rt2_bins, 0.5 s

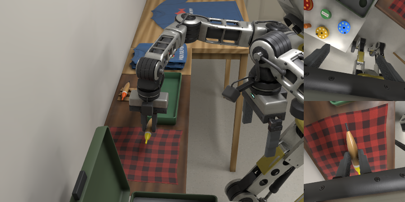R 518 -67 75, 4 -2 -100, -94 33 -4, 19. L 325 254 260, 0 0 -100, 0 -100 0, 110. Camera 668 869 808, -14 -82 -56, -98 20 -4

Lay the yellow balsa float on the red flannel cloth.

0 130 153 90 132 134 129 220 128 128 128 128 128 128 0
